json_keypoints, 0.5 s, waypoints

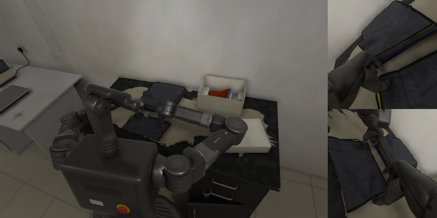R 467 -46 65, -3 8 -100, 90 45 1, 51, tips 15 1 124, 15 91 126, 6 43 74, -10 40 66, -22 39 60. L 572 127 17, -2 0 -100, -99 15 2, 19, tips 15 -23 124, 15 -70 125, 7 -44 74, -10 -40 66, -22 -39 59. Base. Camera -209 -303 870, 68 23 -70, 22 -97 -10
{"right": {"points": [470.8, -55.9, 184.6, 435.5, -62.0, 64.7, 499.2, -30.3, 65.5], "thumb": [15.3, 1.0, 124.3], "index": [15.4, 90.9, 125.9], "middle": [6.1, 43.5, 74.1], "ring": [-9.9, 40.0, 66.2], "little": [-21.5, 39.4, 60.0]}, "left": {"points": [574.7, 126.5, 137.0, 552.8, 129.8, 17.5, 591.5, 123.9, 16.6], "thumb": [14.5, -22.6, 124.3], "index": [15.3, -69.7, 125.1], "middle": [6.6, -43.8, 73.9], "ring": [-9.9, -39.9, 66.2], "little": [-21.5, -38.8, 59.3]}, "base": [0.0, 0.0, 0.000]}

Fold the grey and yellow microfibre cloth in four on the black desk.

{"right": {"points": [471.6, -55.2, 184.0, 440.1, -59.4, 64.1, 496.3, -31.4, 64.8], "thumb": [15.3, 9.9, 124.3], "index": [14.9, 86.0, 125.8], "middle": [6.1, 43.5, 72.9], "ring": [-9.9, 40.0, 65.0], "little": [-21.5, 39.4, 59.0]}, "left": {"points": [568.3, 127.9, 132.9, 549.4, 131.1, 13.6, 577.5, 126.8, 12.5], "thumb": [14.6, -30.5, 124.2], "index": [15.1, -62.3, 125.2], "middle": [6.6, -43.8, 73.3], "ring": [-10.0, -40.0, 65.6], "little": [-21.0, -38.9, 59.0]}, "base": [-0.4, -0.3, 0.000]}
